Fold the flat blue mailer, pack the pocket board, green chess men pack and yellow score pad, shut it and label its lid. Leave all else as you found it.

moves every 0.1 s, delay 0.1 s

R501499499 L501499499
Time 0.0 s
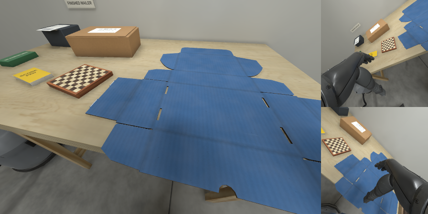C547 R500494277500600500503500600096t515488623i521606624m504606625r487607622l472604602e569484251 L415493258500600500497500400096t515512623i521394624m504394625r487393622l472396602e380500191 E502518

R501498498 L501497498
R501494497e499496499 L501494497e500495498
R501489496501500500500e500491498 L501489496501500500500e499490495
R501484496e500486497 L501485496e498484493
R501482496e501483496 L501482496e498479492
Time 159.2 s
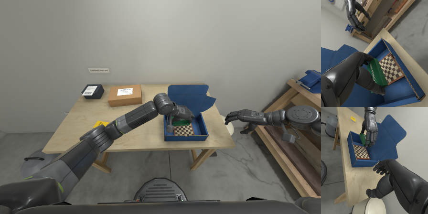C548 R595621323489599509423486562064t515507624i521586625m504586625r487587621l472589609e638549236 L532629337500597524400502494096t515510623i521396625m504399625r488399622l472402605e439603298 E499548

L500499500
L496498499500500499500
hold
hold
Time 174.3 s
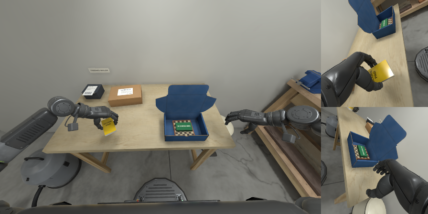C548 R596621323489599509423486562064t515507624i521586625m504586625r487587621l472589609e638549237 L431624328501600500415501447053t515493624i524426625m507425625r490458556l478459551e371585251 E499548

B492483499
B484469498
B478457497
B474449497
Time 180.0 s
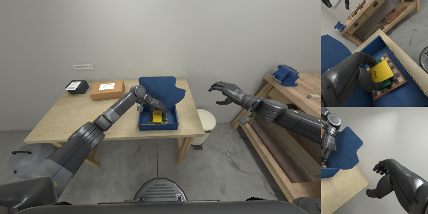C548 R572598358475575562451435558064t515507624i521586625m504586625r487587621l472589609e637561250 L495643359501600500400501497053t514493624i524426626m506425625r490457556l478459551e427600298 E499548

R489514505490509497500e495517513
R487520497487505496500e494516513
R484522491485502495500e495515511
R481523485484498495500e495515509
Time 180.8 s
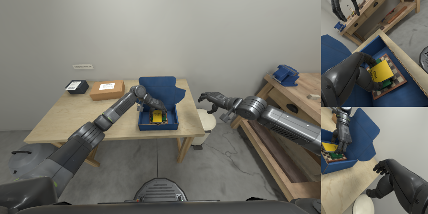C548 R561614351487594532447466578064t515507624i521586625m504586625r487587621l472589609e633573258 L496643359501600500400501497053t515493624i524426626m506425625r490457556l478459551e427601298 E499548

R482509479490490498500e496508505
R486506482492492499500e497506504
R490503487494494499500e498504503
R493501492497496500500e499503501
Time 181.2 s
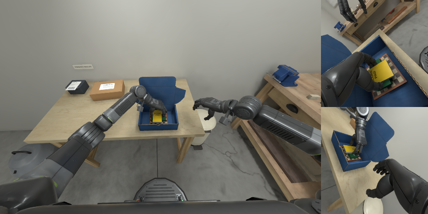C548 R555618343486597518437478574064t515507624i521586625m504586625r487587621l472589609e631577260 L496643359501600500400501497053t514493624i524426626m506425625r490457556l478459551e427600298 E499548

R497499496499498500500
hold
R499499499
hold
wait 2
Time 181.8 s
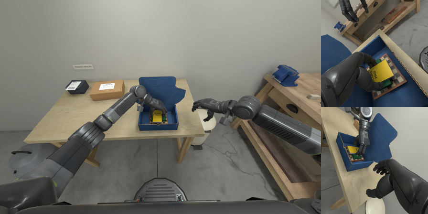C548 R554618342486598516435479573064t515507624i521586625m504586625r487587621l472589609e631577261 L496643359501600500400501497053t514493624i524426626m506425625r490457556l478459551e427600298 E499548

hold
R499498499
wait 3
Ri500501500
Rt500496501i501506501m500503500r500493499l501498501
Rt500489501i501511501m501510501r501476491l502484501
Rt500484499i502516499m502516500r502458469l506457489
Rt501486498i502510499m502516500r502463455l507452462
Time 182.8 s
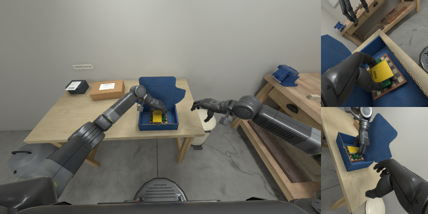C548 R554618342486598516435479573081t515499625i522596626m504593626r488569615l474577610e631577261 L496643359501600500400501497053t514493624i524426626m506425625r490457556l478459551e427600298 E499548

Ri501507498m502510499r502481458l504472452
Rl500495467
Rl500502490
Rl501500498
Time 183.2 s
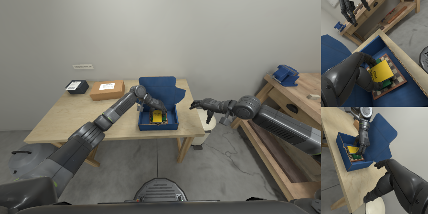C548 R554618342486598516435479573096t515488623i523605624m507606625r490540568l478539563e631577261 L496643359501600500400501497053t514493624i524426626m506425625r490457556l478459551e427600298 E499548

R498496505497505504500t500505501i500491501m500495500r500500499l500500497 Lt500490500i499505499m500504499
R497492516492514512500t500511501i500486501m500489500 Lt499500500i500501500m500501500
R496489525489522518500t500512501i500486501m500488500 Lt500501500i500499500m500499500
R495489528487525520500t500513500i500488500m500488500 Lt500501500i500498500m500498500
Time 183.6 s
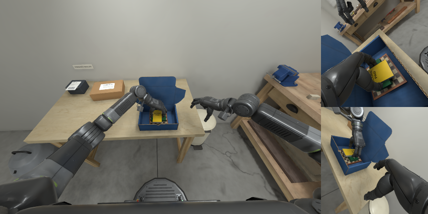C548 R553616346478597511446478581085t516496624i523594625m507598625r490540567l478539560e630579262 L496643359501600500400501497055t514495624i524425626m506425626r490457556l478459551e427600299 E499548

R495488529487525520500t500511500i500495500m500488500 L498495499501498498500t500501500i500497500m500497500
R495488528487525520500t500506500i500496500m500495500 L497485498502495495500t500502500i500497500m500497500
R495489527488525520500t499501500i501500500 L496477496505488490500t501507500i500488500m500488500r500502503l500501503
R494490526488524519500t500507500i500496500m500498500r500500499l501500499 L494476494509480483500t501511500i500482500m500483500r500503504
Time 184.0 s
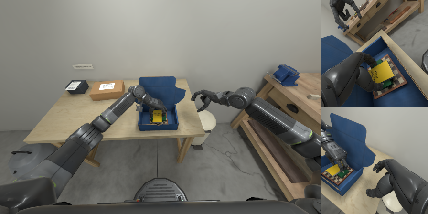C548 R551612356455589505482485597064t515508624i523586626m507587625r490540567l478539560e625584268 L495640359505600502400505492061t514497624i524421626m506421626r490457556l478459551e425601297 E499548

R492491526490521517500t500502500i500499500l501500500 L492479491512474478500t501513499i500482500m500482500r500502506l501502506
R488494528491518514500t500506500i500497500m500496500 L491479491513472476500t500507499l500501504
R481498528494513510500t500498500i500501500m500499500 L492478490513472476500t500501500l500500502
R474502526 L493479491513472476500t500497501r500500502l500500502
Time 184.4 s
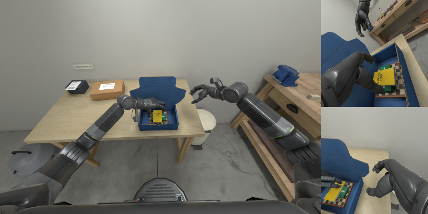C548 R547609368438578508511499599057t515512624i524583626m507584625r490540566l479539560e619590275 L494632357528593524414535463093t515510624i524401626m506401626r490460562l478461557e413611282 E499548

R469503518i500501500 L495481492513473477500t500496501r500500502
R468501508500500500500 L496483493512475478500r500500502
R474499500 L498488498511478481500r500500502l501500501
R486498498 L500495503509480484500l501500501
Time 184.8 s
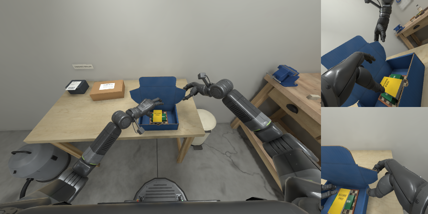C548 R535610374436577509514501599060t515509624i524584626m507584625r490540566l479539560e609595284 L493624355541576550445565447090t515505625i524401626m506401626r490460565l478461558e415624261 E499548

L503506512506486489500
L507516520503492494500
L508520523
L507517518
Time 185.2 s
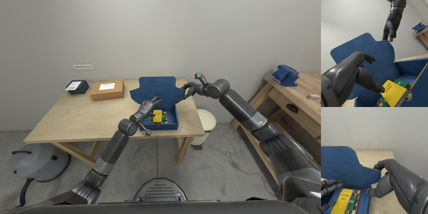C548 R533610374436577509514500599060t515509624i524584626m507584625r490540566l479539560e607596286 L494627362541567562464575444090t515505625i524401626m506401626r490460566l479461559e428632252 E499548

L503515510
L500514502499500501500
R500499492500501500500 L498513498498500502500
R502499481500503500500 L499512498t500505499
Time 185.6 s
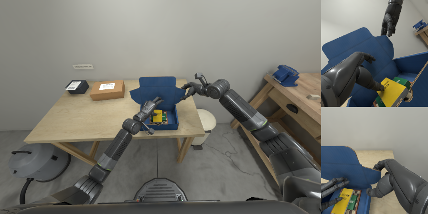C548 R533610374436577509514500599060t515509624i524584626m507584625r490540566l479539560e607596285 L496632365541567562463574444084t515499626i524401626m506401626r490460566l479461559e429631256 E499548

R502500473501505499500e515501482 Lt500510498
R499501470502505498500 Lt499514497
R494502471503501497500 Lt500516497
R490503473506495495500i500498500 Lt500518496
